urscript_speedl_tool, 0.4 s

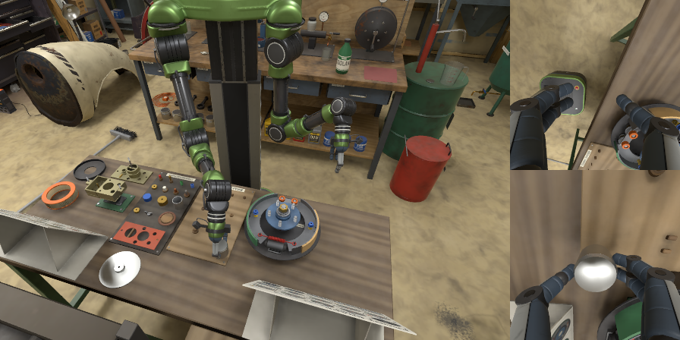R -140 936 599, 0 100 0, 11 0 99, 49, tips 0 -34 146, 12 32 146, -12 33 146. L 327 830 931, -1 100 -1, -4 -1 -100, 61, tips 0 40 145, 12 -39 147, -12 -39 147. Base. Camera 998, -1 68 73, 100 1 0

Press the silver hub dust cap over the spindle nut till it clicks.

speedl(in_tool([-0.161, 0.098, -0.174, 0.00, 0.00, 0.00]), a=5) # right
rq_move(184) # right
set_thumb([0.000, 0.000, 0.000]) # right
set_index([0.000, 0.000, 0.000]) # right
set_middle([0.000, 0.000, 0.000]) # right
speedl(in_tool([0.000, 0.000, 0.000, 0.00, 0.00, 0.00]), a=5) # left
rq_move(130) # left
set_thumb([0.000, 0.000, 0.000]) # left
set_index([0.000, 0.000, 0.000]) # left
set_middle([0.000, 0.000, 0.000]) # left
set_base([0.000, 0.000, 0.000])
